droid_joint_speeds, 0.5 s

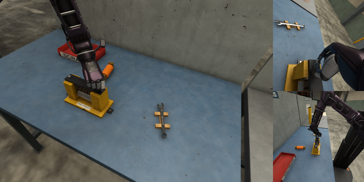R joints -3 124 -83 108 -48 48 -17, 6 -503 130, 0 0 -100, -89 45 -1, 3, tips 15 28 90, 15 49 91, 5 37 53, -9 36 47, -18 35 43. Torso joints 741. Base. Camera -326 -208 573, 34 -60 -72, -84 -54 5

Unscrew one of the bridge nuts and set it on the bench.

[0.27, -0.10, -0.56, -0.21, 0.27, -0.05, -0.29, 1.00, 0.000, 0.000, 0.000, 0.000, 0.000, 0.000, 0.000, 0.000, 0.000, 0.000, 0.000, 0.000, 0.000, 0.000, 0.000, 0.000, 0.000, 0.000, 0.000]
